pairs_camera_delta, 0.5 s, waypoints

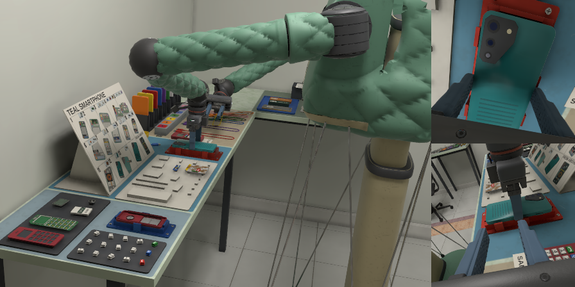R -11 -117 2150, -24 61 -76, -97 -14 19, 40. L -80 -3 2035, -6 94 33, 22 -31 92, 77. Base. Camera 723, 7 -94 -33

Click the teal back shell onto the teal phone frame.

R: position x=+0 y=-1 z=+0 | L: position x=-1 y=+3 z=+1 rotation rx=-0.7 ry=-0.4 rz=-0.6 grip=+15 | base forward=+0 left=+0 turn_left=+0.0
